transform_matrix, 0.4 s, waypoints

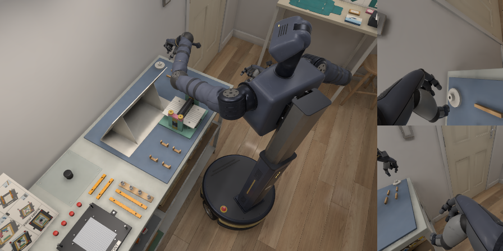R 401 -186 56, 20 74 -65, 97 -26 0, 32, tips 14 14 124, 15 79 125, 6 43 74, -10 40 66, -21 39 59. L 745 150 114, 12 47 -88, -96 27 1, 24, tips 15 -20 124, 15 -74 125, 7 -44 74, -10 -41 66, -21 -39 60. Base. Camera -405 742 1194, 48 -32 -82, -51 -86 4
right matrix: 0.171 0.965 0.197 0.401 0.623 -0.261 0.738 -0.186 0.764 -0.003 -0.646 0.056; gripper: 0.032; thumb: 0.014 0.014 0.124; index: 0.015 0.079 0.125; middle: 0.006 0.043 0.074; ring: -0.010 0.040 0.066; little: -0.021 0.039 0.059
left matrix: -0.239 -0.963 0.124 0.745 -0.842 0.269 0.467 0.150 -0.483 0.007 -0.876 0.114; gripper: 0.024; thumb: 0.015 -0.020 0.124; index: 0.015 -0.074 0.125; middle: 0.007 -0.044 0.074; ring: -0.010 -0.041 0.066; little: -0.021 -0.039 0.060
base: 0.000 0.000 0.000

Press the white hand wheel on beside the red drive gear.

right matrix: 0.171 0.965 0.197 0.400 0.623 -0.261 0.738 -0.186 0.764 -0.004 -0.646 0.057; thumb: 0.014 0.015 0.124; middle: 0.006 0.044 0.073; little: -0.021 0.039 0.060
left matrix: -0.201 -0.972 0.120 0.783 -0.842 0.234 0.487 0.197 -0.501 -0.003 -0.865 0.072; thumb: 0.016 -0.020 0.124
base: 0.000 0.000 -0.001
